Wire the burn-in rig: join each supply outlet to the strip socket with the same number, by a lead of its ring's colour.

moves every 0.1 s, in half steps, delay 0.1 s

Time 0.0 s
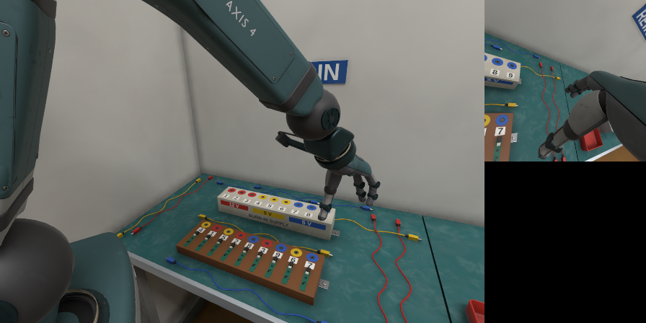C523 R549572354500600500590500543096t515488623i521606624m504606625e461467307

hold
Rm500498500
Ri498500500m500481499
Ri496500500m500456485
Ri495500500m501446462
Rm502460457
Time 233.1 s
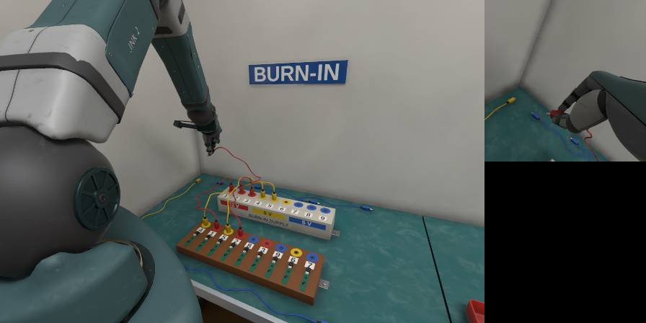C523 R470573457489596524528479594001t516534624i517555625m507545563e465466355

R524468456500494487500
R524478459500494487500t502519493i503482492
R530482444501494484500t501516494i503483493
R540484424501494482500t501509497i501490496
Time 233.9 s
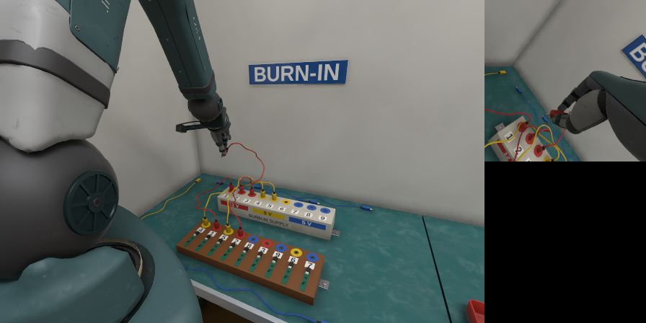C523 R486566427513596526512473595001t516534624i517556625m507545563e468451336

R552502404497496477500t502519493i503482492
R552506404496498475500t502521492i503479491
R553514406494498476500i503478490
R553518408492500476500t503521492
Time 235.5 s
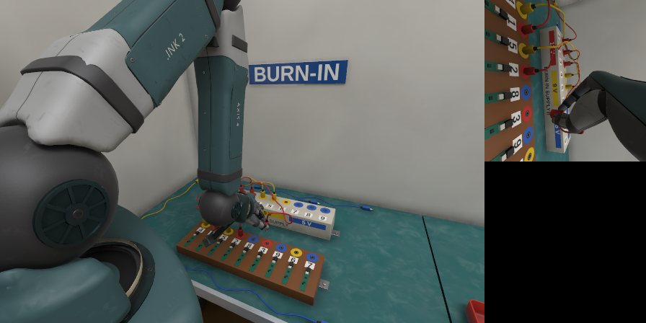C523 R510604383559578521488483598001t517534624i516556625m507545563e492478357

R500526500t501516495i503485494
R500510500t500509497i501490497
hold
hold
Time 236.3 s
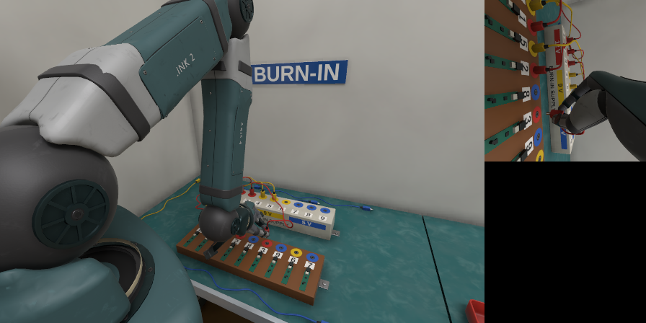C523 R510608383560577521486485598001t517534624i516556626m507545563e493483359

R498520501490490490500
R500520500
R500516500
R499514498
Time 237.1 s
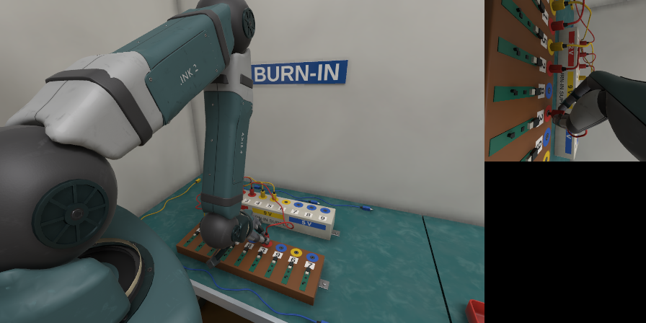C523 R510614383563575520481490598001t515535624i516556626m507545563e494488362

Rt503516495i503483493
Rt503518494i503481492
Rt503523491i504476489
R503508500t504525490i505474488
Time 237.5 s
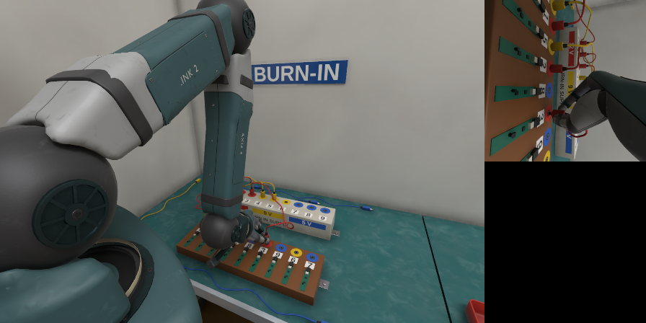C523 R510614383563575520481490598000t515535624i516556625m507545563e494488362

R503510500i505474487
R502512499
R502512499
hold
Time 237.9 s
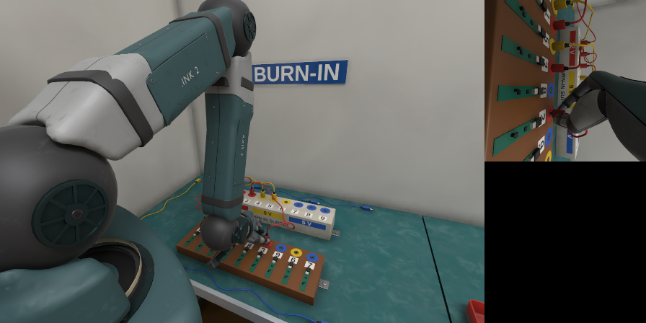C523 R510615383563575520481489598000t515535624i516556625m507545563e494489362

hold
hold
R502514499t506531485i506468482
R502516499t507532484i507467481
R502518499
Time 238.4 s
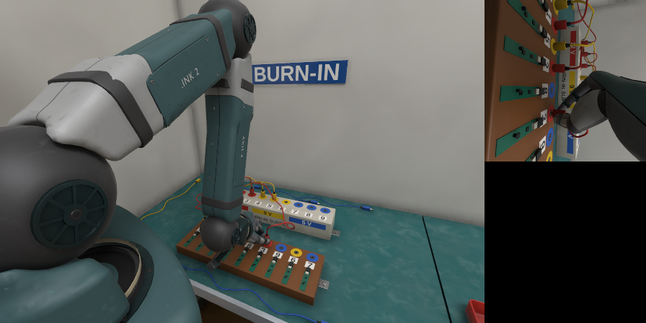C523 R510616383563575520481489598000t515536623i516556625m507545563e495491362

R502516499
hold
Rt505532484i507466480
hold
hold
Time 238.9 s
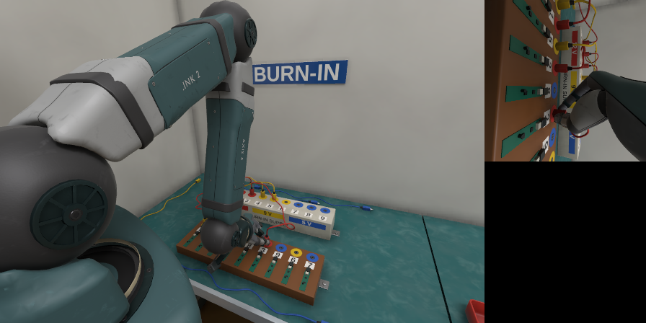C523 R510616383563575521481489598000t514537623i516557626m507545563e495491363

R503504500
R503498500t504524490i505473487
R503498500t501509498i502490497
Rt499499500i499501500
R502500499t499497500i499503500
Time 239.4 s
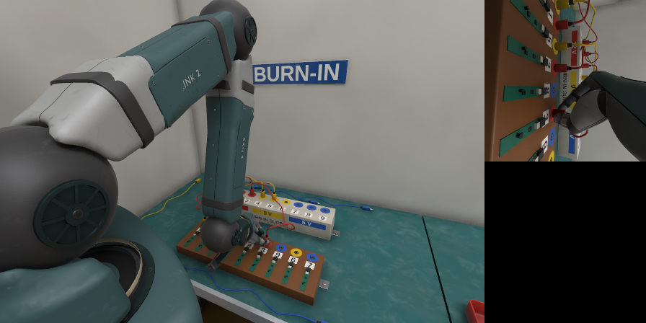C523 R510616383563575520481490598000t515536624i517558626m507545563e495490362

Rt499496499i499504499
Rt500491500i499509499m500499505
Rt500493500m500499504
Rt501496501i500505500m500499508
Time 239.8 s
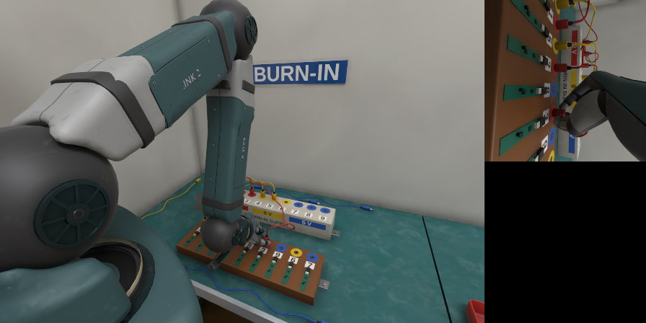C523 R510616383563575520481490598010t514529623i515565625m507544565e495490362

R500496500i500501500
R492478496i500499500m500501504
R482460493498496501500m500500502
R479454493492496503500m500500502
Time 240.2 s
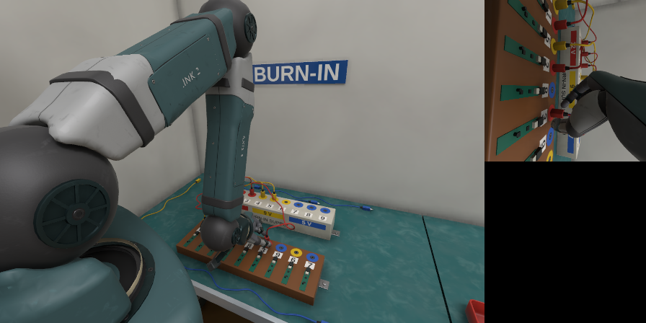C523 R509613382563575520481490598013t515527624i515567625m507544572e493486361

R482458496485496507500
R487462500476496511500m499500502
R491462502471498515500t500499500
R493442501469500516500
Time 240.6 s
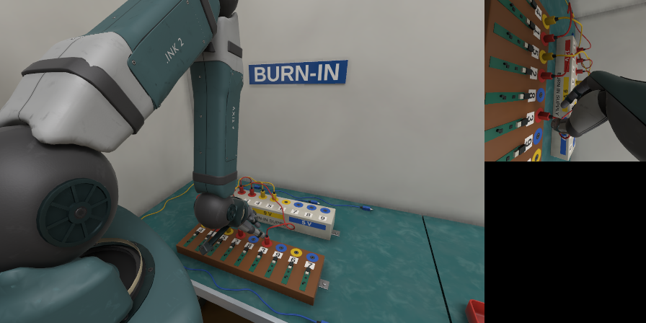C523 R505604382558581512478501598013t515527624i515567625m506543574e486469352

R496420501471498515500
R497402502477498510500
R501396504486498505500
R512398506496500501500
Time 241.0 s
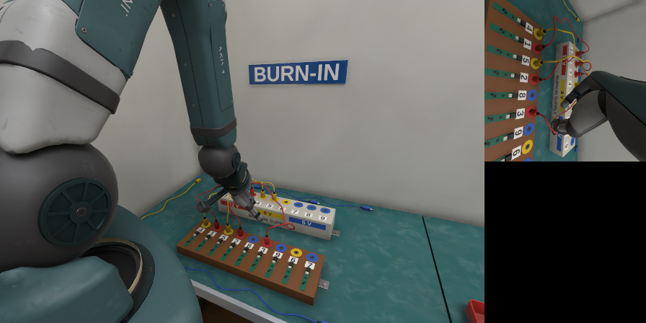C523 R504587381551586498476517596014t515526624i515567625m506543574e476449330

R522408508504502495500
R534440511513504490500
R542472515520506487500
R543492517520506487500
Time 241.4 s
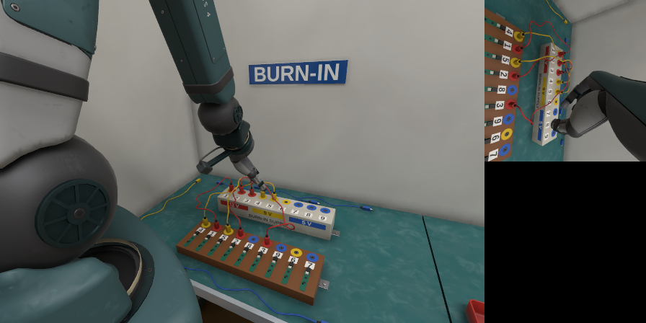C523 R509571384554584501478512597014t515526624i515567625m506543574e472444319

R541500517520506487500
R549504520520506487500
R561510526519508485500
R578516536510510490500
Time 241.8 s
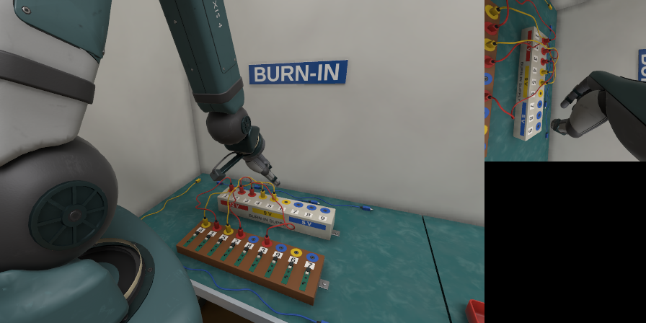C523 R519570388562578510483500599014t515526624i515567625m506543574e478447326

R590522541499510496500
R596526545496510498500
R596528545494508499500
R597530546494508499500
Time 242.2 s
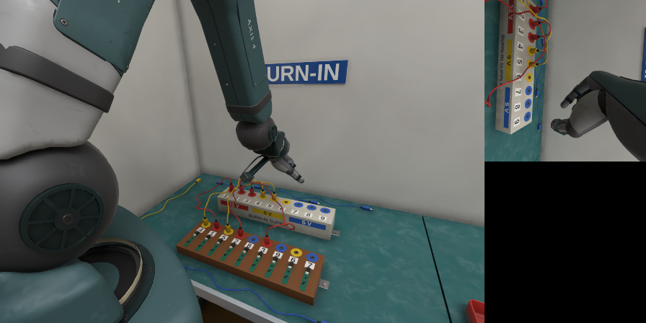C523 R538575397565576507490500600014t515526624i515567625m506543574e488455334

R596528545494508499500
R596528545496506501500
R594528546496506501500
R595528548496506498500
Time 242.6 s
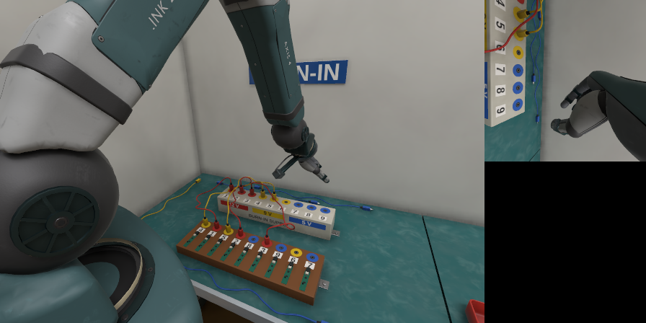C523 R559581407565576500496504600014t515526624i515567625m506543574e499466341

R594528546496504498500
R594528546494504499500
R594528546496504501500
R594530546496504501500
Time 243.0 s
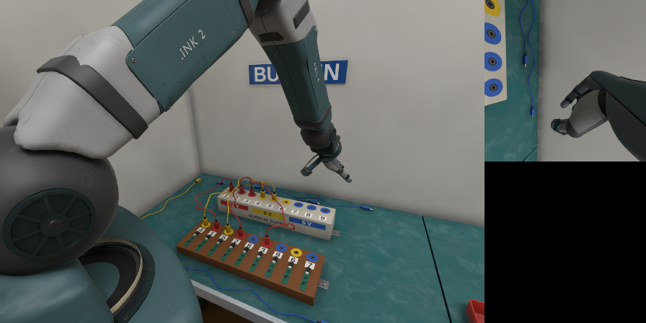C523 R579587416565576495499508600014t515526624i515567625m506543574e509480347

R591536546496502501500
R579554540494500499500
R562574531494500499500
R540590522
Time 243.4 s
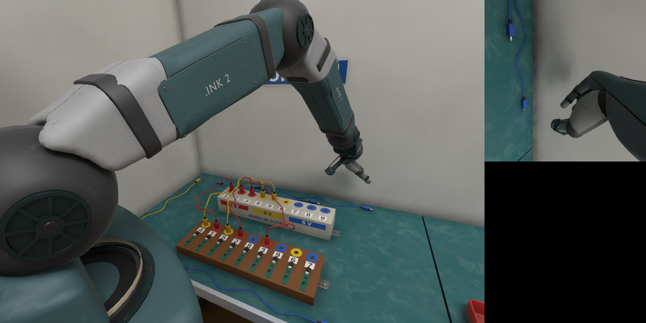C523 R597597424564576491501512599014t515526624i515567625m506543574e517502351

R521596514497498500500
R508582507
R501558504
R498528501
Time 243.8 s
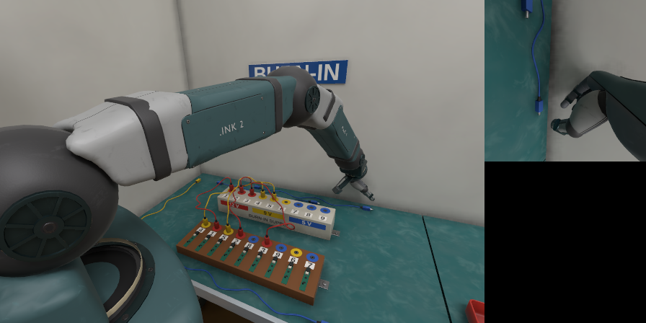C523 R602615427564576489500514599014t515526624i515567625m506543574e519520353

R498510501
hold
hold
hold
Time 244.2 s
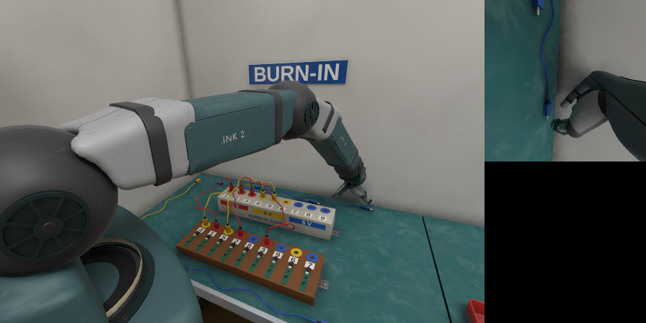C523 R601617427564576489500514599014t515526624i515567625m506543574e519522353

hold
R498498501
hold
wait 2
R502514499
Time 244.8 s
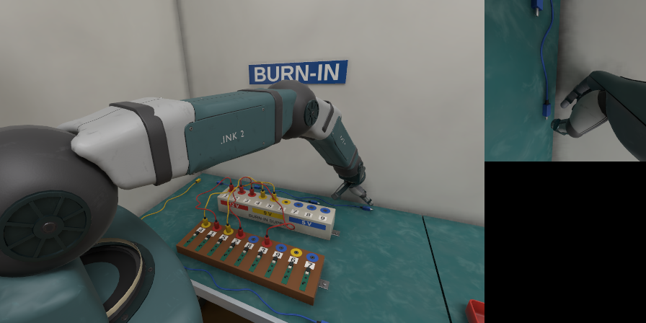C523 R601617427564576490500514599014t515526624i515567625m506543574e519521353

R502530499
R502534499
R499528498
R499516498500500500500
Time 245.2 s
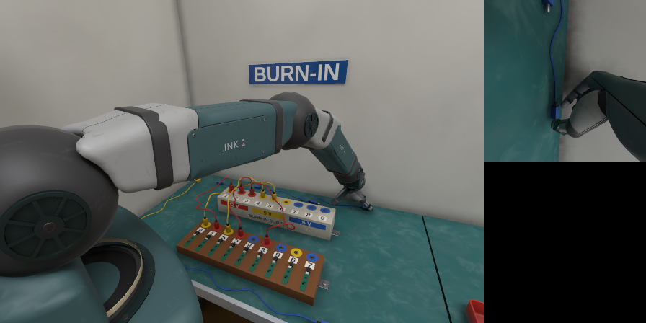C523 R601623427564576489500514599014t515526624i515567625m506543574e519527353

hold
Ri500501500
Rt500505500i500496500
hold
R500504500
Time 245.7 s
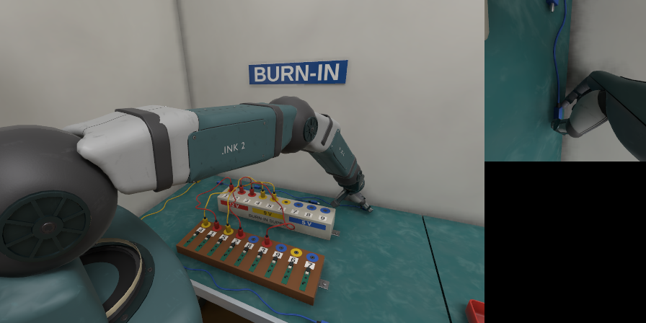C523 R601624427564576490500513599011t515528624i515566625m506543574e519528353

Rt501504500i501495500
Ri501495500
Rt500504500i501494500
Rt500504500i501493499
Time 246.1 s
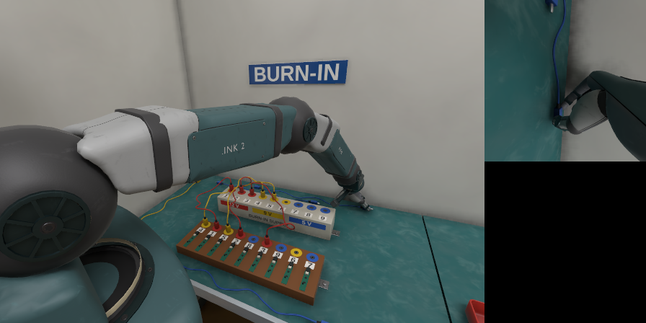C523 R601624427565576490500513599006t515533624i515564626m506543574e519528353

Rt500504500i501492499
Rt500502500i501492499
Rt500504499i501494498
Rt501509497i502490496m501500497
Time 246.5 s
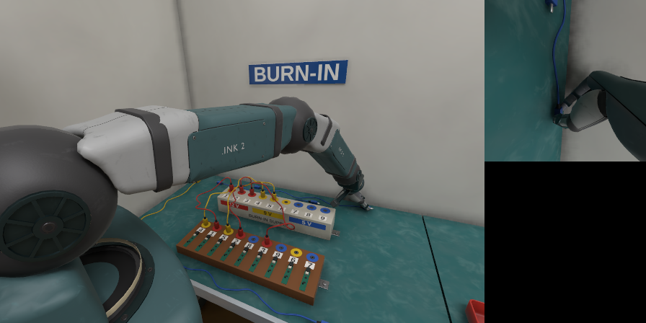C523 R601624427565576490500513599002t515535625i515560626m506543574e519528353

Rt501513495i502486495
Rm500500497
Rm500500497
R500506497t502512496m500500497
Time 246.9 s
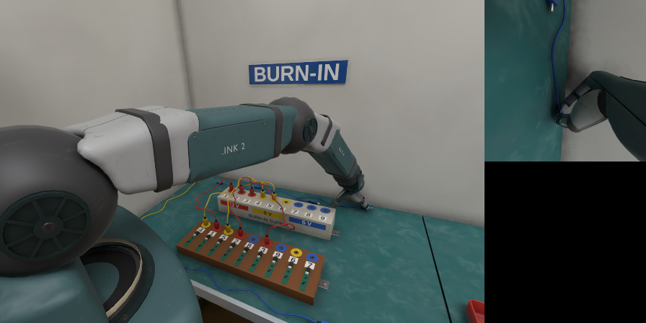C523 R601624427565576490500513599000t515536624i516559626m506543571e519528353

Rm500500497
R499502496
R499488496m500500497
R500470497
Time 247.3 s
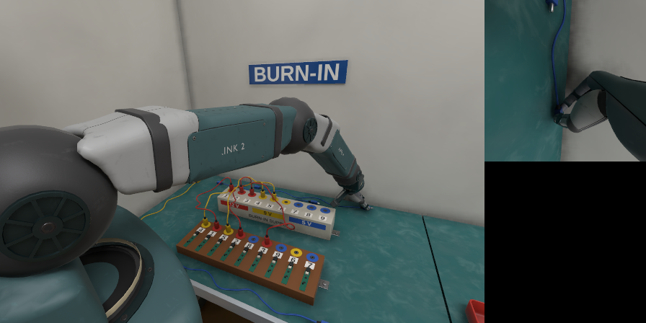C523 R601624427564576490500513599000t515536624i516559626m506543568e519527353

R503458500t502510497i502490497m500500497
R500462500t502506498i501494498m500500497
R500478500t502505499i501495499m500501498
hold
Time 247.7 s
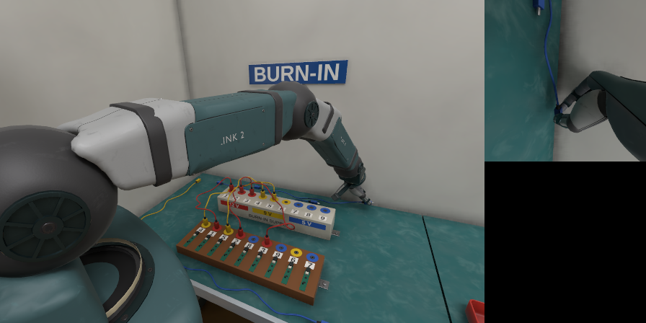C523 R601616427564576490500513599001t515536624i516559626m507544564e519520353

Rm500501501
hold
R500500497
R502508486504504499500
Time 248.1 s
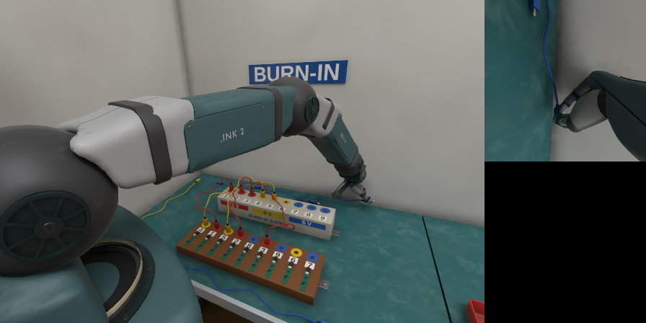C523 R601616427564576489500514599002t516535624i516559626m507545565e519520353

R506516475508506497500
R510520467509508495500
R510522464510510497500
R510522464510510497500
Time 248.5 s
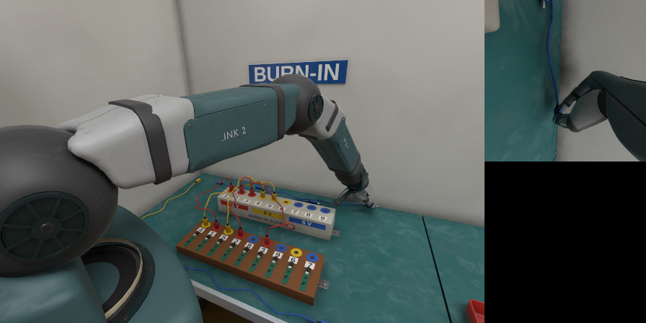C523 R603620421565575491506507600002t516535624i516559626m507545565e521519351

R510522464509508495500
R510520467509508495500
R508518474508506497500t500504499i500496499
R503510485504504499500t500502500i500499500
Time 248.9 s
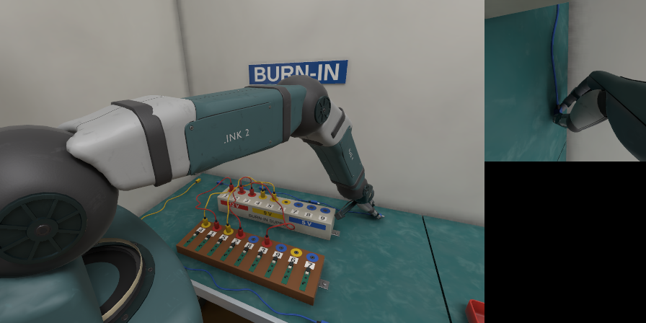C523 R605624414567574492512500599002t516535624i516559626m507545565e522520349

Rt500499500i500501500
Rt500496500i500502500
Rt500494500i500504499
Rt500490500i500509499m500500502
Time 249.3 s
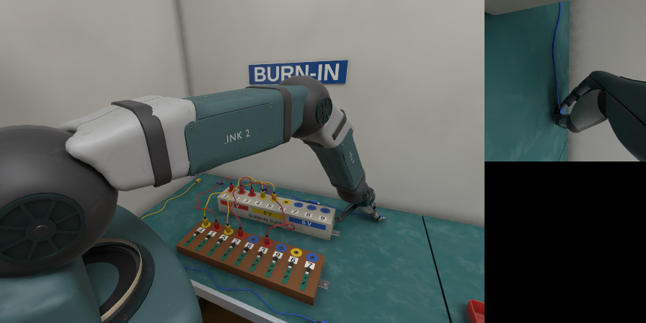C523 R605624414567574492513499599006t515533624i516562626m507545565e523520349

Rt500492500i500509499m500497505
Rt500493500i499509499m500498505
Rm500500502
Rt501497500i500502500m500501505
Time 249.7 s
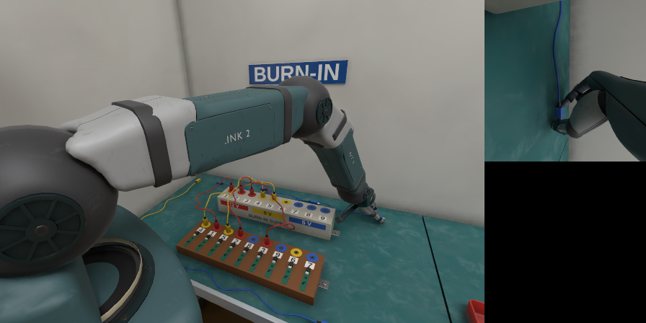C523 R605624414567574492513500599017t514525624i515572624m507543570e523520349

Ri500497501
Ri500496501
Rt501500501i500498501
Rt501503500i501498500
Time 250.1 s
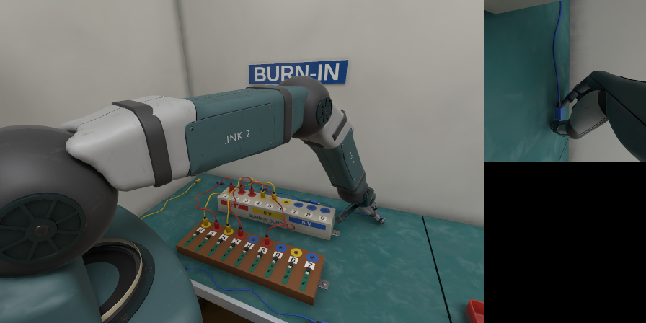C523 R605624414567574492513500599017t515524624i515570626m507544574e523520349

Rt501508499i501493499m500500498
Rt501512497i501489497m500500497
R500500500t501510498i501489498m500500497
R500486500t501504499i501495499m500500497
R502472499t500498501i500502501m500500497
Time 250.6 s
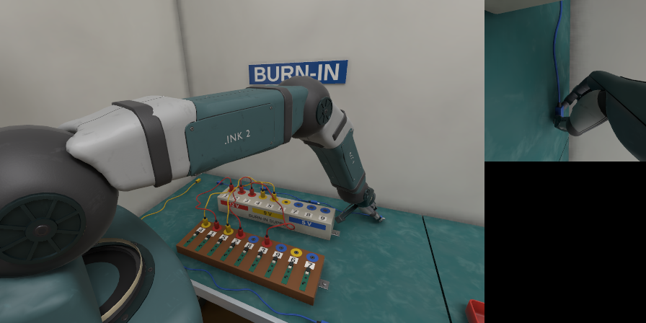C523 R605624413567574492513500599003t515534622i516561624m507544571e523519349

R502466499t500495501i499506501m500500497
R500470500t500493501m499500500
R500482500t499493501i499505501m499500502
Rt500496501
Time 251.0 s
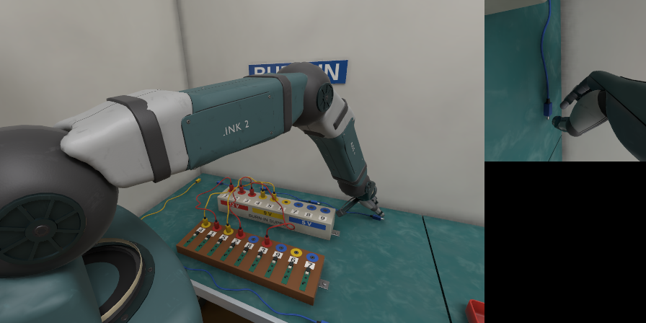C523 R605618413567574492513500599011t515529624i515566625m506544569e522513348

Rm500500502
Rm500500502
R500500500499498498500i500499500m500500502
R497506500498496491500i500499500m500500502
R493514501499492483500m500500502
